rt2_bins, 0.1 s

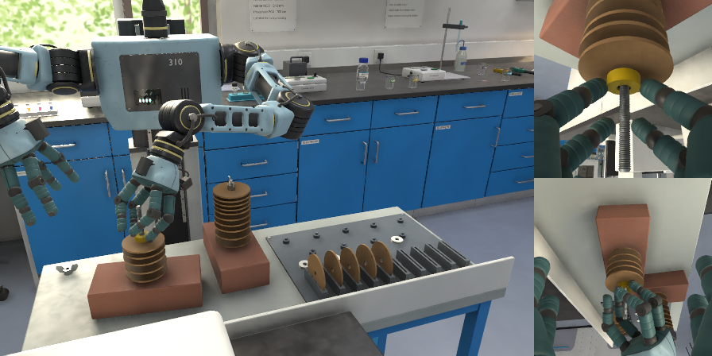R 522 -232 224, 7 37 -93, -99 17 0, 112, tips 19 -66 131, 19 66 131, -19 66 131, -19 -66 131. L 549 -105 150, 38 -48 -79, 78 62 0, 24, tips 18 21 131, 19 -20 131, -19 -15 130, -19 15 129. Base. Camera 1255 -88 534, -87 28 -39, 31 95 0

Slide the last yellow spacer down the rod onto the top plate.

0 128 128 128 128 128 128 0 128 128 128 128 128 128 128 128 128 128 128 128 128 128 128 128 128 128 184 128 130 128 128 126 128 128 126 128 128 130 128 128 128 128
